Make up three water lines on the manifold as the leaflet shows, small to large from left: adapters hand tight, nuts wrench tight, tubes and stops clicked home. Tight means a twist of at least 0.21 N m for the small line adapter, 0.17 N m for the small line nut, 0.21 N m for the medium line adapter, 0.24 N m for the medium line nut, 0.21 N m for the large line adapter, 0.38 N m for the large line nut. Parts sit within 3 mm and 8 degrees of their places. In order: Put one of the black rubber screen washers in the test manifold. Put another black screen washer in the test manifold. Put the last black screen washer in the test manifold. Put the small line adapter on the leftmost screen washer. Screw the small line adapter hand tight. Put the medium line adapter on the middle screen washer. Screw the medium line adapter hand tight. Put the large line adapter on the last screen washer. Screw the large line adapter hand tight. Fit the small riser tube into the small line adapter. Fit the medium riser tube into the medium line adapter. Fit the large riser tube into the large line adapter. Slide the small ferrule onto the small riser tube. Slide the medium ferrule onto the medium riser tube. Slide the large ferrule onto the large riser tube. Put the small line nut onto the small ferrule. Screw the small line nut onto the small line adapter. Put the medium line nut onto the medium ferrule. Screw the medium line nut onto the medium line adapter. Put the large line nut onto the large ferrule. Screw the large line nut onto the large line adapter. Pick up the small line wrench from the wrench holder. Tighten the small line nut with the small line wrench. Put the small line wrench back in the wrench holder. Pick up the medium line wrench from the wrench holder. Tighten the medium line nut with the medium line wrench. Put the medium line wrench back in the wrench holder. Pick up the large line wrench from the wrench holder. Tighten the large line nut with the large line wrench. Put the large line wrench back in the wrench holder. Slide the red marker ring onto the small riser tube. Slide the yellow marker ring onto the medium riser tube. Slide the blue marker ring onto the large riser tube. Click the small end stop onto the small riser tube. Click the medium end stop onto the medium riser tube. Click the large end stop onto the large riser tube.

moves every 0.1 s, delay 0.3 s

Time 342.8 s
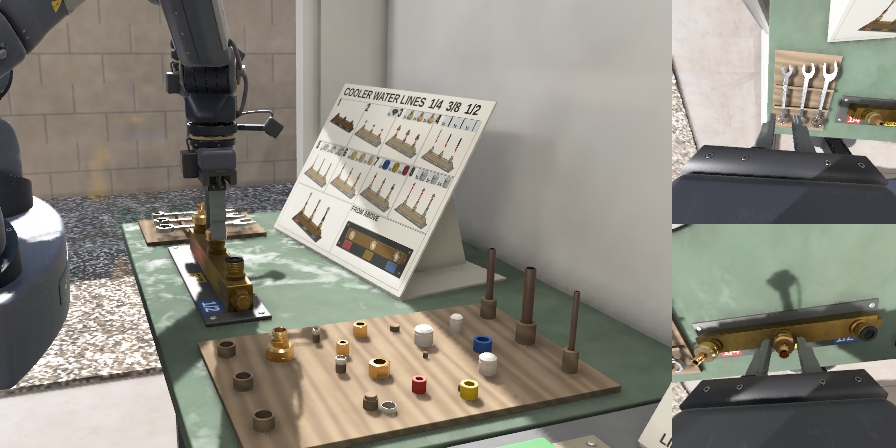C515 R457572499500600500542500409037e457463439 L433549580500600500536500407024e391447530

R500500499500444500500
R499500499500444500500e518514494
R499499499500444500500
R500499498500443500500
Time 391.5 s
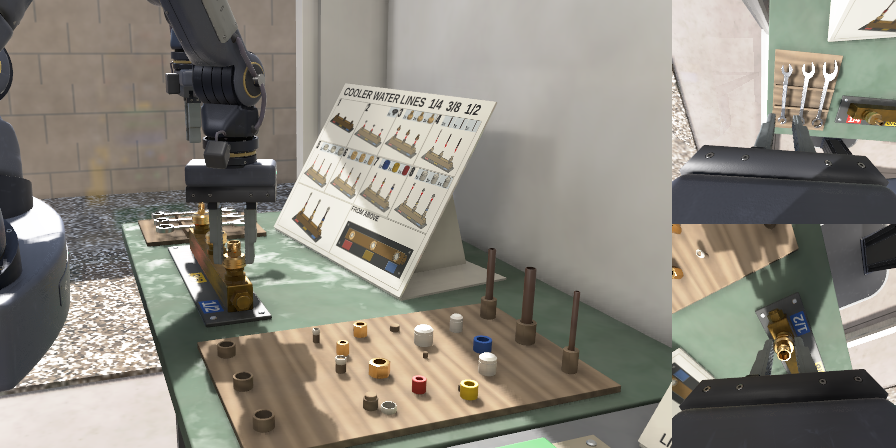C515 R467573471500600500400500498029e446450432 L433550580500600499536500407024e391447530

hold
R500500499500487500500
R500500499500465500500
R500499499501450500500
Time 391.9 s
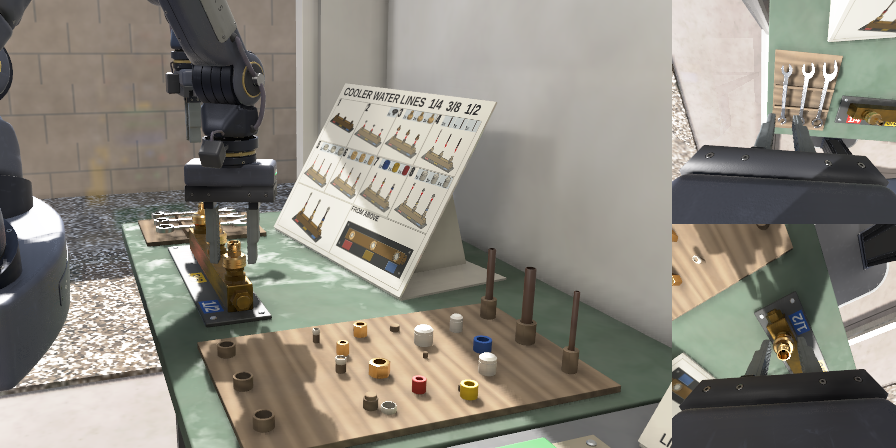C515 R467573471500600500400500500037e445450432 L433550580500600500536500407024e391447530

R499499499501444500500
R499499499500443500500
R499499499500444500500e523506487
R500499499500444500500
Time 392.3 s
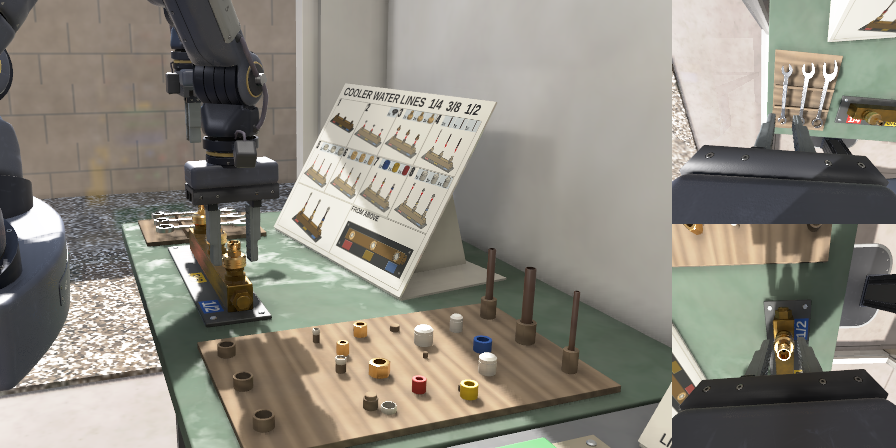C515 R467573471500600500414500449037e450450429 L433550580500600500536500407024e391447530

R500500498500444500500
R499500499500444500500
R499500499500444500500
R500499499500444500500
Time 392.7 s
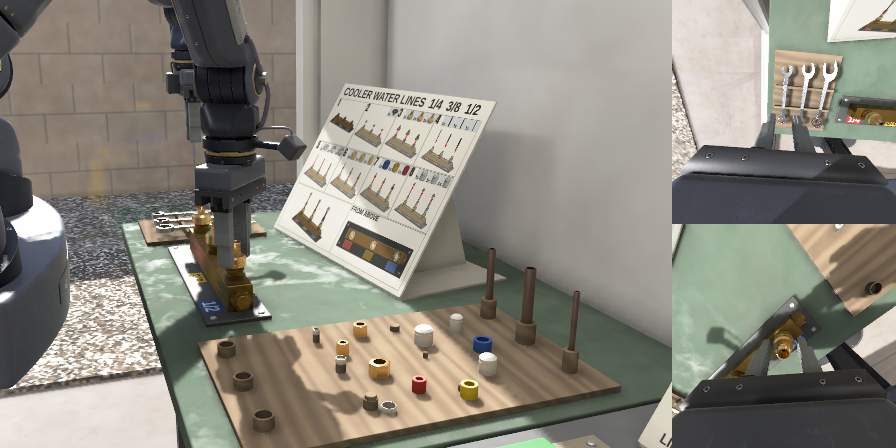C515 R467573471500600500481500402037e459452424 L433550580500600500536500407024e391447531

R500499499500445500500e520512487
R499500499500444500500
R499500498500445500500
R499500498500444500500
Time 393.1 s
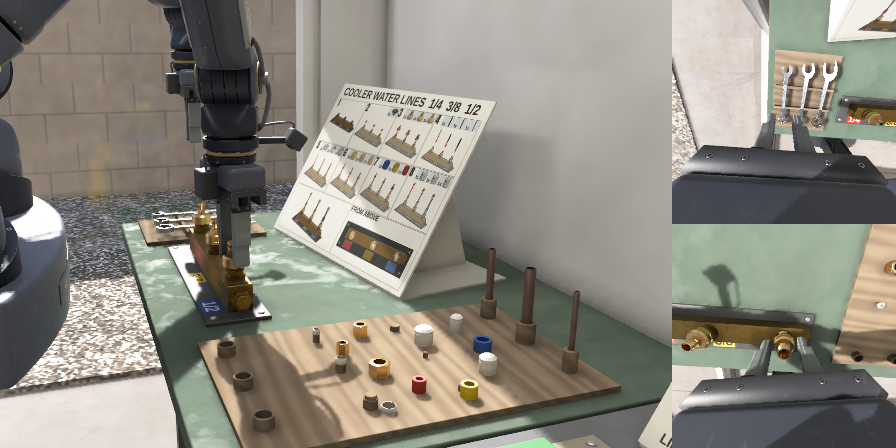C515 R468573471500600500560500420037e466456419 L433550580500600500536500407024e391447531

R499499499500443500500
R499499499500444500500
R500500499500444500500
R500500499500445500500e515516491
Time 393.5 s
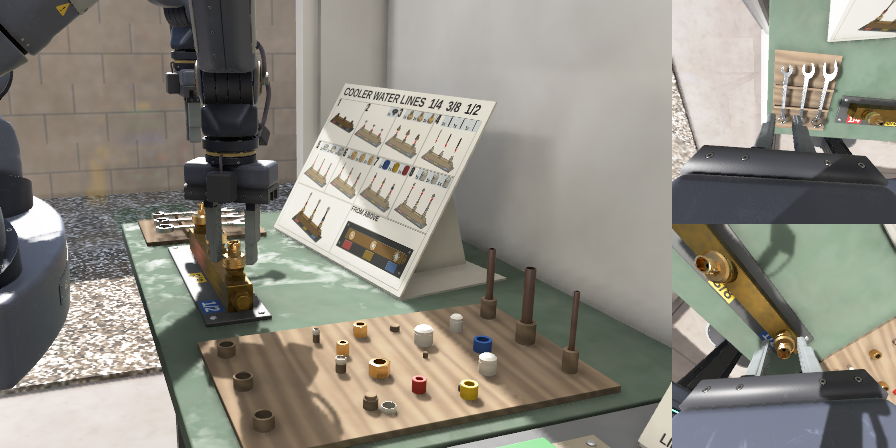C515 R467573471500600500599500490037e473461414 L433550580500600500536500407024e391447530

R500500499500444500500
R500499499500445500500
R499499499500444500500
R499500499501443500500
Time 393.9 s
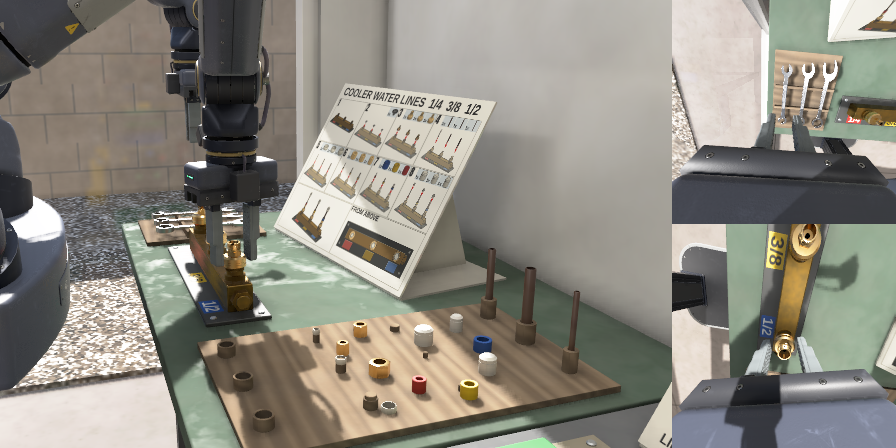C515 R467573471500600500575500567037e479466411 L433550580500600499536500407024e391447530

R499500499501443500500e511515493
R499499499500445500500
R499499499500444500500
R500500499500456500500
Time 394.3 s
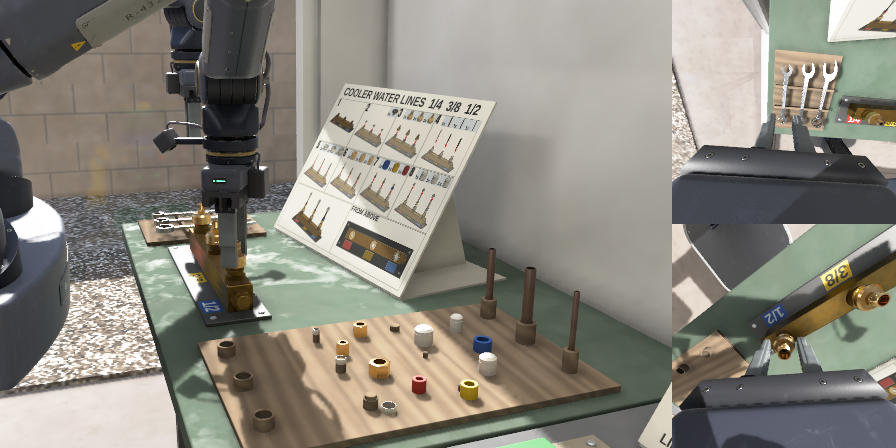C515 R467573471500600500501500600037e484472408 L433550580500600500536500407024e391447530

R500500498500479500500
hold
R499499499501500500500
hold
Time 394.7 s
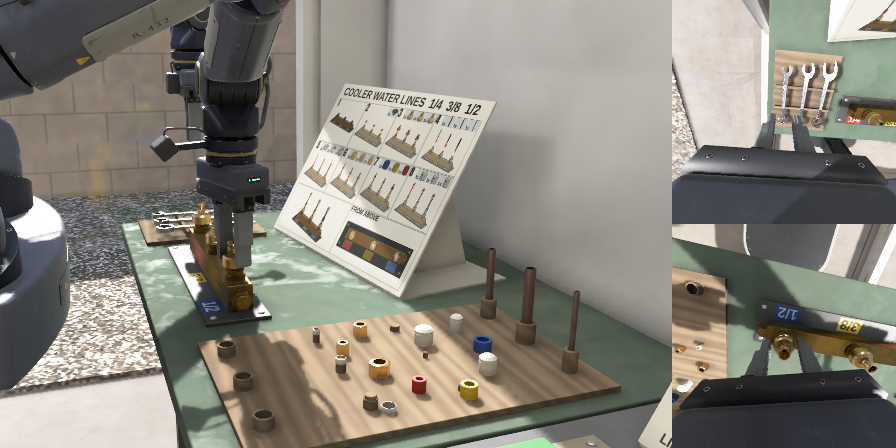C515 R467573471500600500436500577037e487477406 L433550580500600500536500407024e391447530

hold
R500500499500500500463
hold
hold
hold
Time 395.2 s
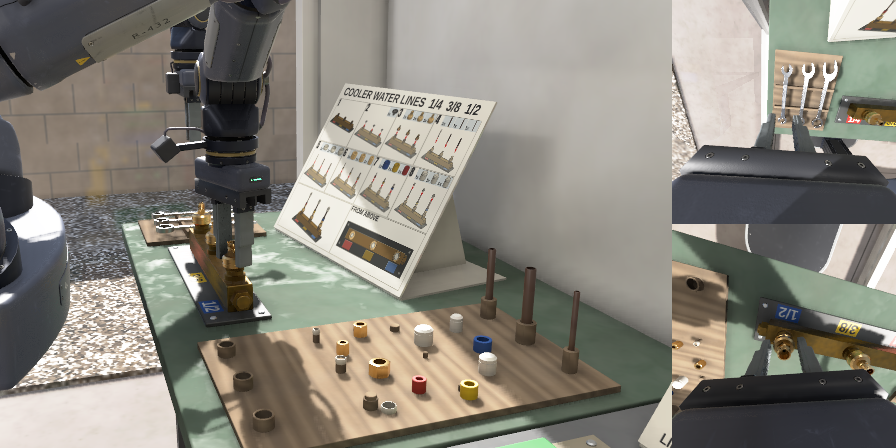C515 R467573471500600500436500576037e488477405 L433550580500600500536500407024e391447530

hold
hold
R499499499500512500500e500500501
R499500499500535500500
R499500499500551500500
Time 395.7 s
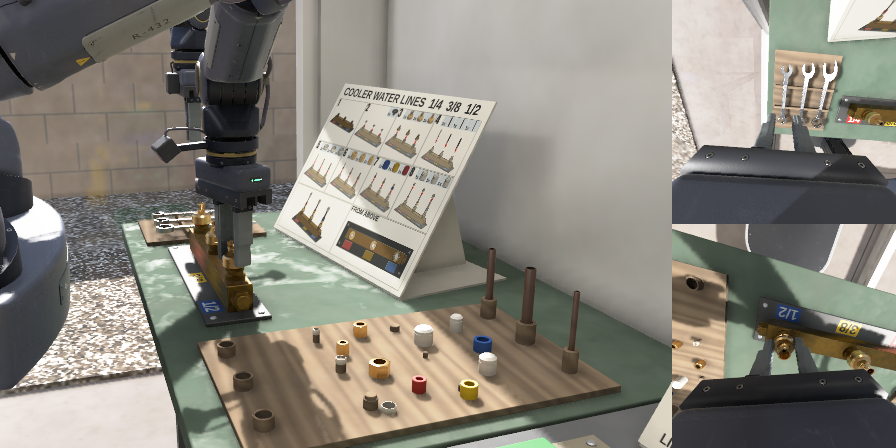C515 R467573471500600500435500576030e488477405 L433550580500600500536500407024e391447530

R499500499500555500500e492489506
R499500499500556500500
R499500499500557500500
R499500499500557500500
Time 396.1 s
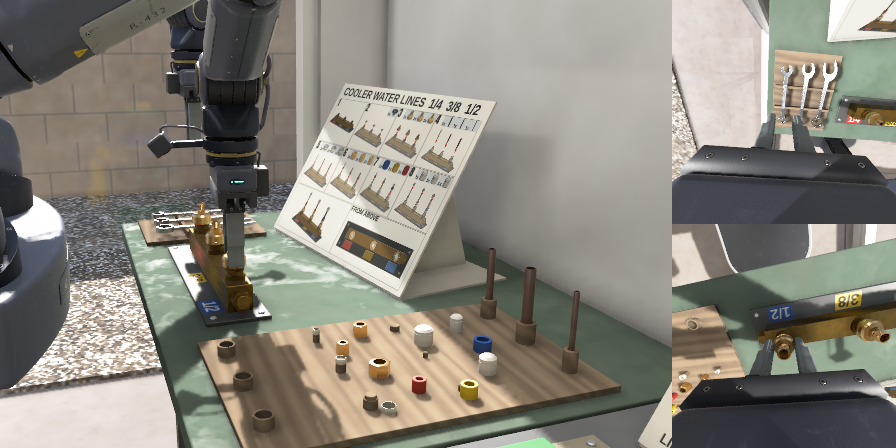C515 R467573471500600500483500599030e486474407 L433550580500600500536500407024e391447531

R499500498500556500500e491490507
R499500498500555500500
R499500498500555500500
R499500498500556500500
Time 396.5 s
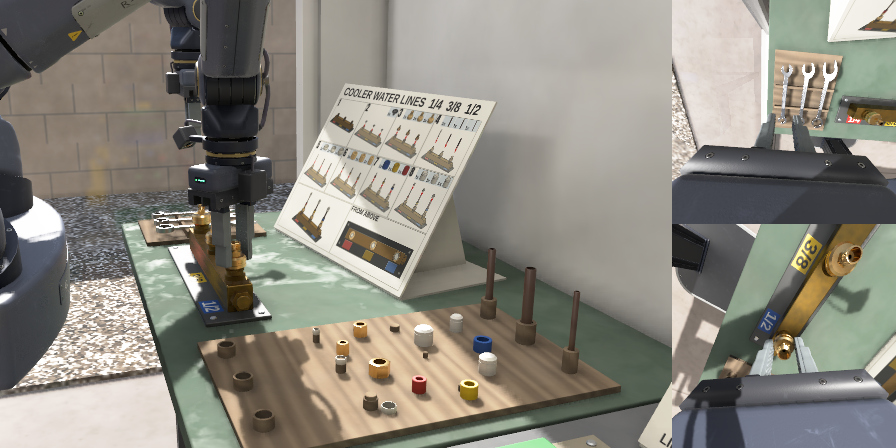C515 R467573471500600500562500578030e481468409 L433550580500600500536500407024e391447531

R499500498500557500500
R499500498500557501500
R499500498500555501500
R499500498499555500500e487492510
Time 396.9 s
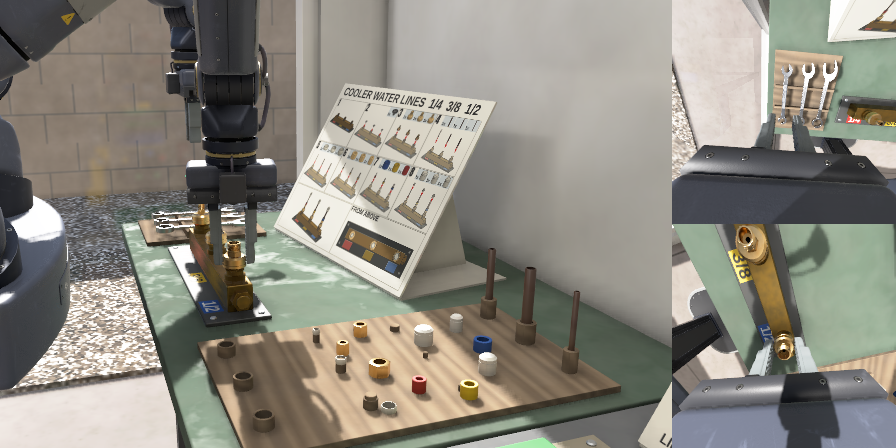C515 R468573471500600500600500507030e477463413 L433550580500600500536500407024e391447530

R499500498499555500500
R499500498500556500500
R499500499500557500500
R499500499500556500500
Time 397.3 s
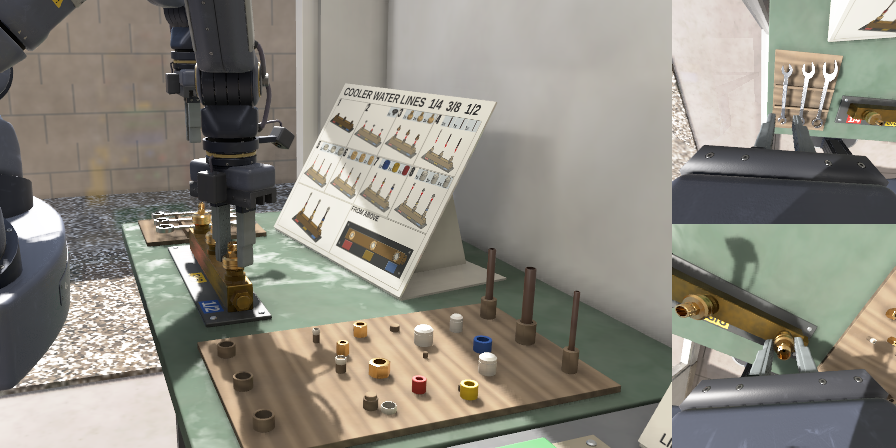C515 R468573471500600500573500432030e470458417 L433550580500600500536500407024e391447530

R499500499500556500500
R499500499500556500500
R500499498500555500500e485495511
R500499498500558500500
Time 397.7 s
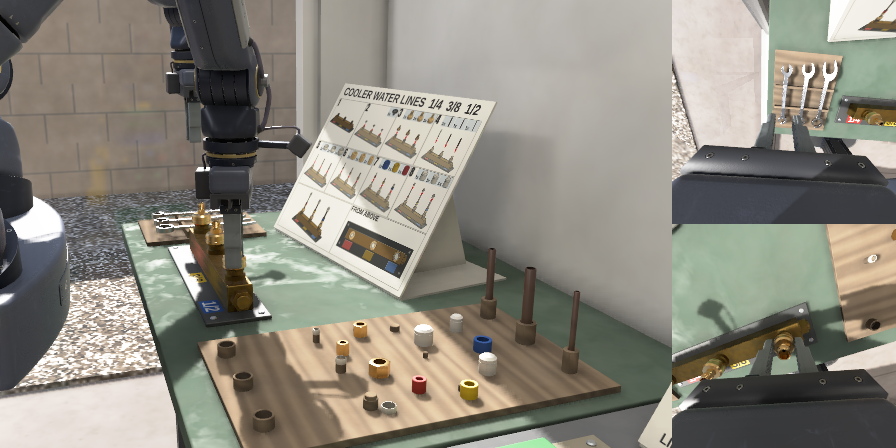C515 R467574471500600500498500400030e463454422 L433550580500600500536500407024e391447530

R499500498500557500500
R499500499500557500500
R499500498500557500500
R499499498500545500500e486499510
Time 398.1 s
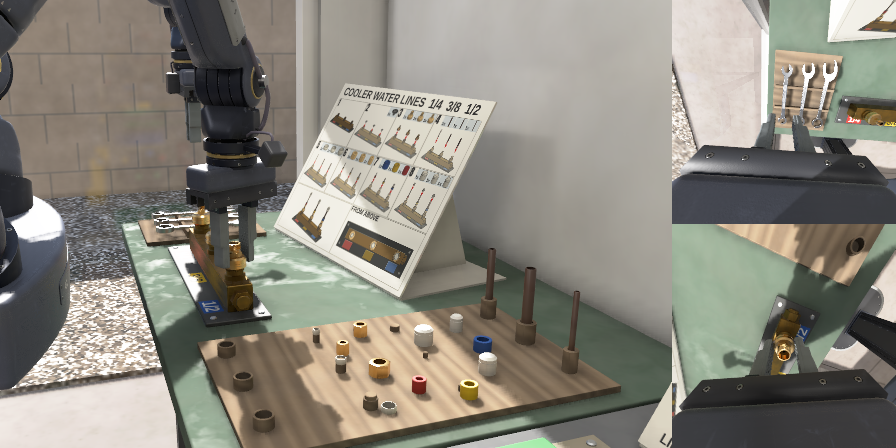C515 R468574471500600500425500433030e455451426 L433550580500600500536500407024e391447530

R499499499500523500500
hold
hold
R499499499500500500514
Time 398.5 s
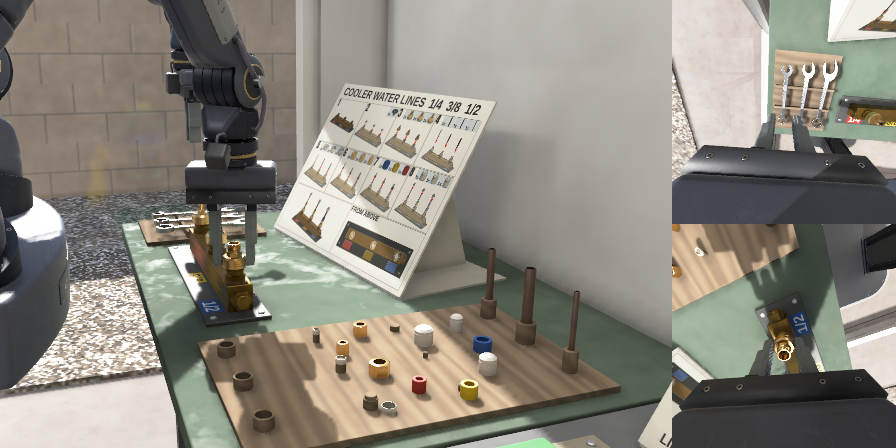C515 R468574471500600500400500497030e447450432 L433550580500600500536500407024e391447530

R499499499500500500513
hold
hold
hold
hold
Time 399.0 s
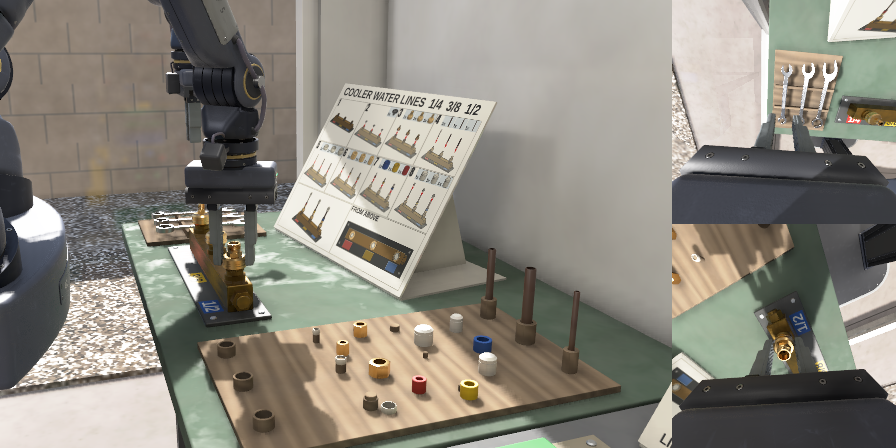C515 R467574471500600500400500499035e447450432 L433550580500600500536500407024e391447530

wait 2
R500492499500497500500
R500483499500493500500
R503471497500489500500
R507465495500485500476
R515468491500482500500
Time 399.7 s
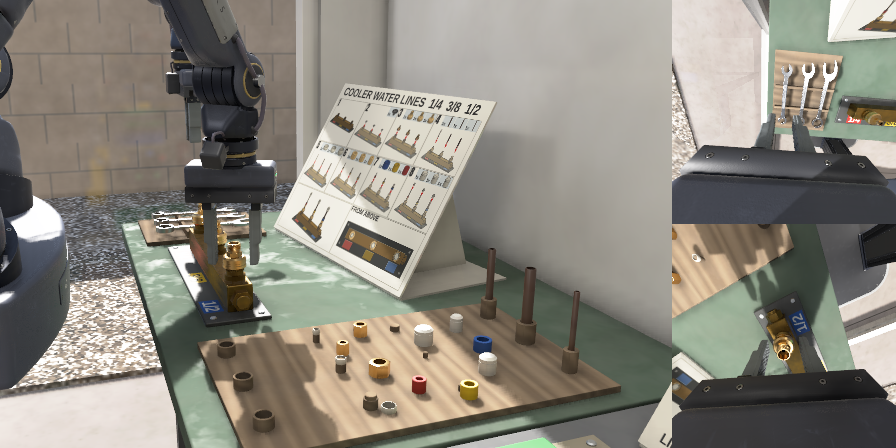C515 R467573471500600500400500498043e447450431 L433550580500600500536500407024e391447531

R523477487500481500500
R533488482500482500500
R540494478500482500500
R544499476500482500500
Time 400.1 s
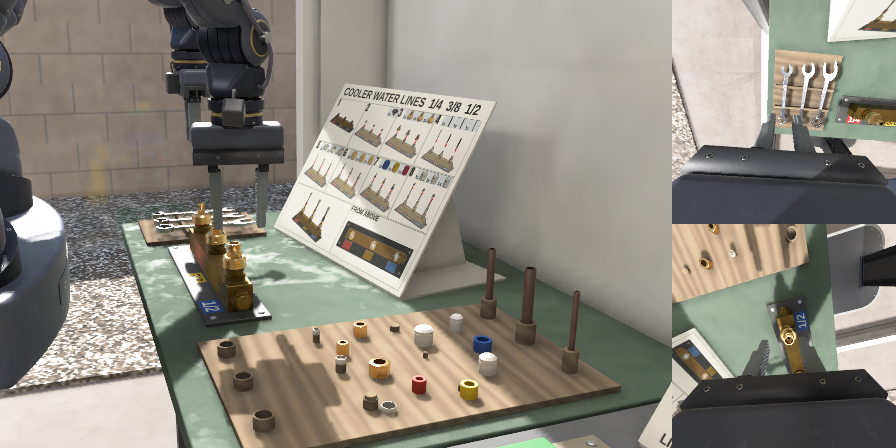C515 R471560470500600500403500477043e447444421 L432550580500600500536500407024e391447531

R545500476500481500500
R546500476500481500500
R545500475500481500500
R545501475500481499500
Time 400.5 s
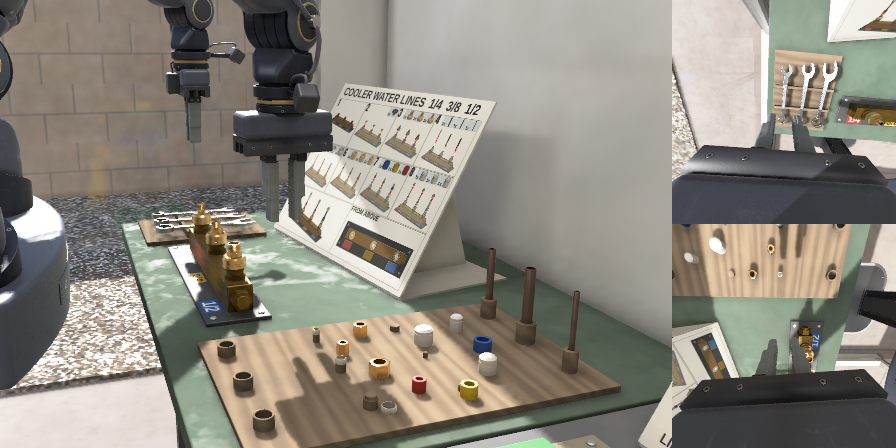C515 R487556462500600500413500452019e455445413 L433550580500600500536500407024e391447531

R544501476500482499500
R544501476500482500500e524517483
R544501476500482500500
R546500476500481500500
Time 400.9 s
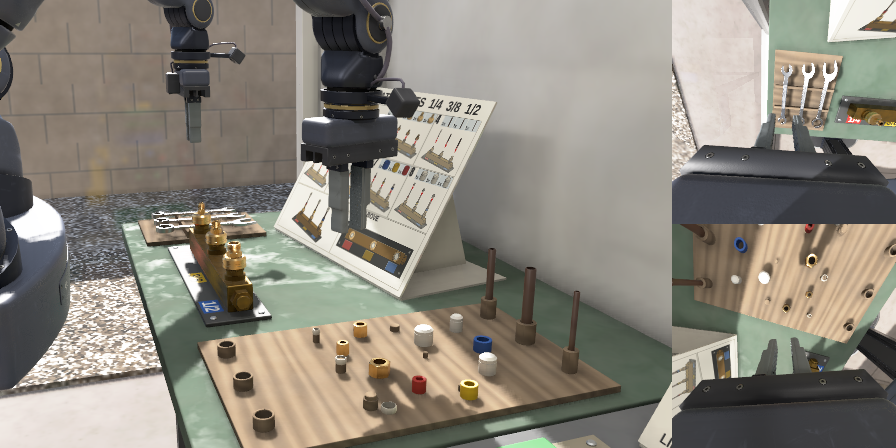C515 R507557452500600500430500429019e465450406 L433550580500600500536500407024e391447531

R545500476500481499500
R545500476501481499500
R545501476501481500500
R545501476500481500500
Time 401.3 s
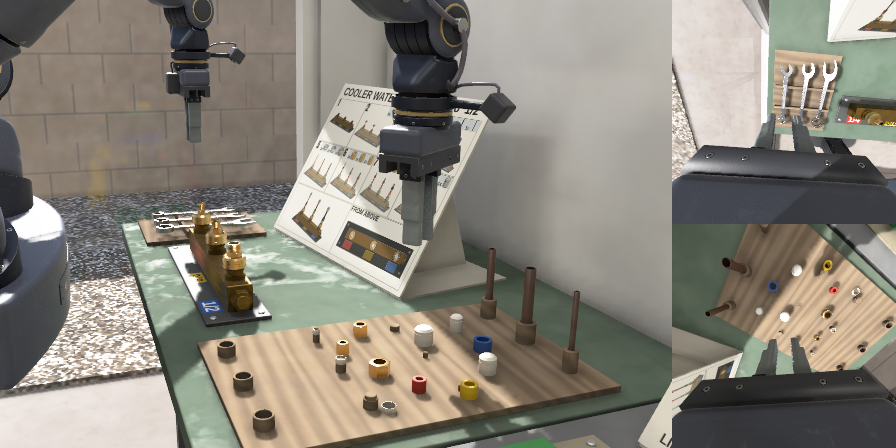C515 R526557442499600500451499413019e475457400 L433550580500600500536500407024e391447531

R544501476500482499500
R543502477500482499500
R540504478500483499500
R526509486500489500500
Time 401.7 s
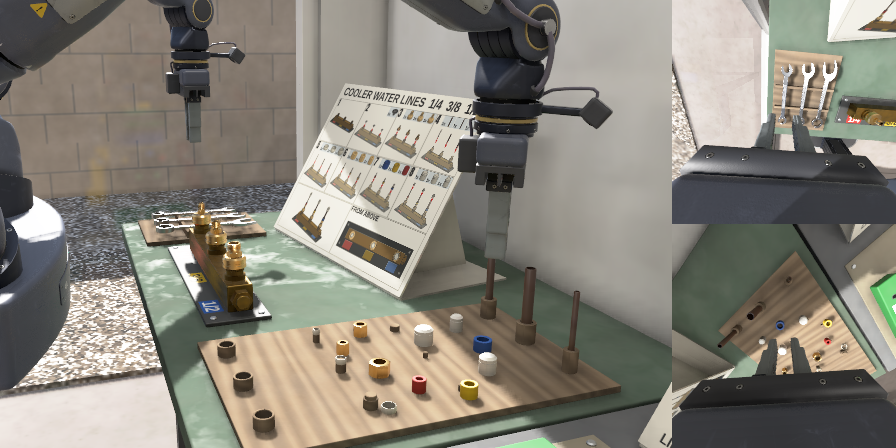C515 R546558432499600500478500403019e484468396 L433550580500600500536500407024e391447530

R512513493500495500500
R503509498500498499500
hold
hold
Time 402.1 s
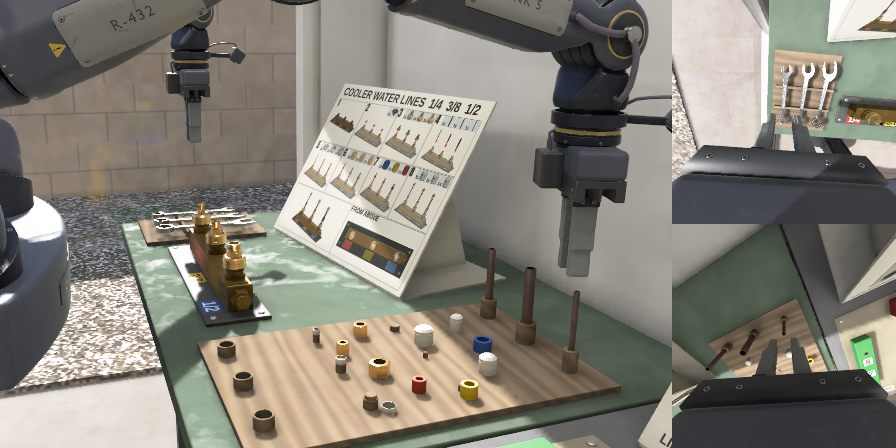C515 R563560424499600500500500400019e492483395 L433550580500600500536500407024e391447530

hold
hold
hold
R499503499
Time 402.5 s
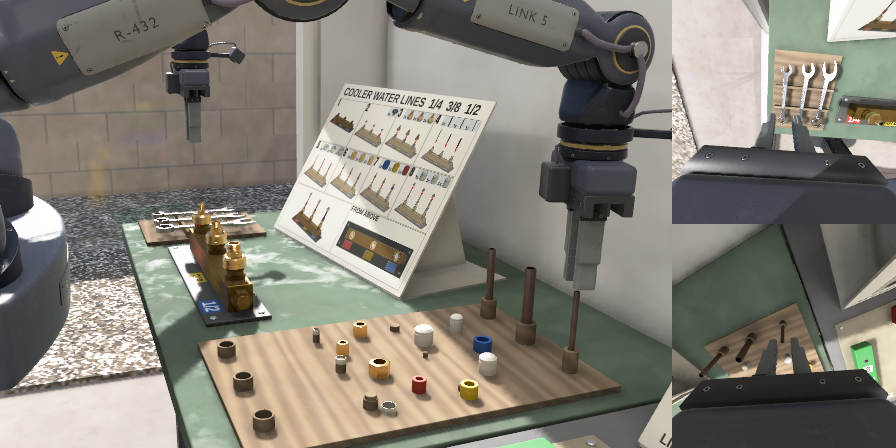C515 R564563424500600500502500400019e493485396 L433549580500600500536500407024e391447530

R499508499
R499516500
R499521500
R499523500
R499522500
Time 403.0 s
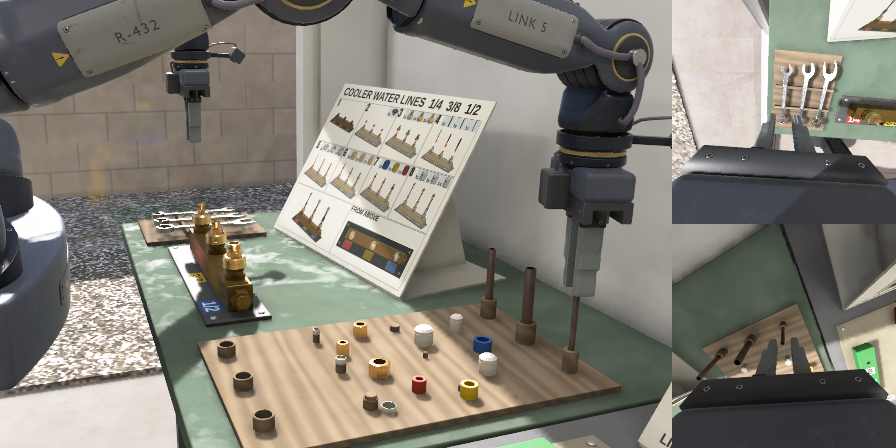C515 R564565424500600500502500400019e493485396 L433549580500600500536500407024e391447530

R499516500
R499511499
hold
R499501499
